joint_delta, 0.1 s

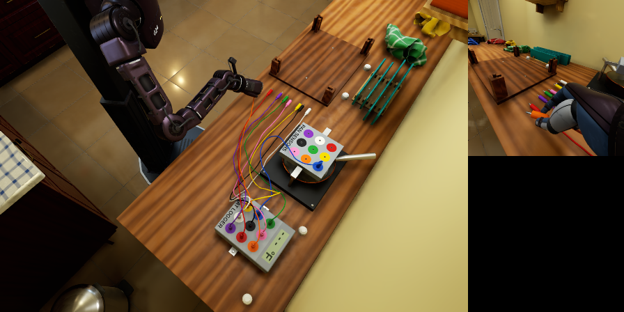R joints 26 32 -60 110 7 -54 90, 462 11 73, 10 57 -82, 99 -15 2, 2, tips 14 30 105, 14 51 106, 6 37 55, -8 34 49, -18 34 45. Torso joints 800. Base. Camera 476 -764 942, -7 46 -89, 99 12 -2

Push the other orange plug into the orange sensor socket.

R570535488537563426431499t501506498i501494498m500500500r500500500l500500500 B500500500
